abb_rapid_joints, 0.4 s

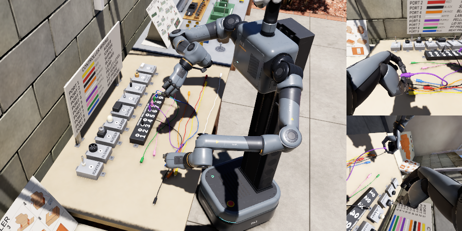R joints 57 43 -55 129 27 -88 17, 541 -14 310, 50 -36 -79, 59 81 0, 25, tips 17 26 123, 25 68 125, 6 68 124, -13 40 67. L joints 28 57 -28 90 96 -54 2, 608 226 123, -21 -52 -83, -92 39 -1, 0, tips 16 -34 107, 25 -55 109, 6 -45 64, -14 -43 56. Torso joints 743. Base. Camera 1090 1214 1361, -32 -67 -66, -91 41 3
T_ROB_R: MoveAbsJ [57.1,42.5,-55.2,128.7,27.3,-88.4,16.8], vmax, fine, tool0;
T_ROB_R: g_MoveTo 24.8;
T_ROB_R: Set_thumb [16.7,26.4,123.1];
T_ROB_R: Set_index [25.4,67.8,124.9];
T_ROB_R: Set_middle [5.6,67.6,124.3];
T_ROB_R: Set_ring [-13.1,40.3,66.5];
T_ROB_L: MoveAbsJ [28.1,56.7,-28.0,90.4,95.7,-53.9,1.7], vmax, fine, tool0;
T_ROB_L: g_MoveTo 0.0;
T_ROB_L: Set_thumb [15.9,-33.8,107.1];
T_ROB_L: Set_index [24.7,-55.3,109.1];
T_ROB_L: Set_middle [5.6,-45.0,63.7];
T_ROB_L: Set_ring [-13.6,-42.7,56.3];
Set_torso [743.0];
Set_base [0.0,0.0,0.0];

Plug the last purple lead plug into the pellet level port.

T_ROB_R: MoveAbsJ [57.7,41.5,-55.6,128.5,27.2,-89.2,17.3], vmax, fine, tool0;
T_ROB_R: g_MoveTo 24.9;
T_ROB_R: Set_thumb [16.8,26.2,123.1];
T_ROB_R: Set_index [25.0,67.8,124.9];
T_ROB_R: Set_middle [5.6,68.0,124.3];
T_ROB_R: Set_ring [-13.1,40.3,66.7];
T_ROB_L: MoveAbsJ [29.6,50.6,-23.6,87.4,108.1,-60.7,-0.5], vmax, fine, tool0;
T_ROB_L: Set_thumb [18.8,-44.0,102.9];
T_ROB_L: Set_index [23.8,-46.1,103.6];
T_ROB_L: Set_middle [5.6,-45.2,64.2];
T_ROB_L: Set_ring [-13.5,-42.8,56.2];
